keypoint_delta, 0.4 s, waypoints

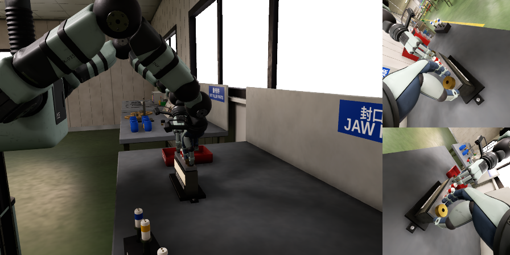R -11 252 834, 2 100 1, -19 0 98, 39, tips 13 14 104, 20 65 105, 6 66 105, -9 34 55. L -50 257 996, -2 100 1, -19 -1 98, 38, tips 13 -13 104, 19 -65 105, 6 -63 105, -8 -34 55. Base. Camera 1231, 0 18 98, 100 3 0

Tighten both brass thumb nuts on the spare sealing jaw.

R503502500533499529463500471t500501500i500500500m500500500r500500501 L502501499458499477542500524t500500500i500500500m499499500r500500500 B500499500
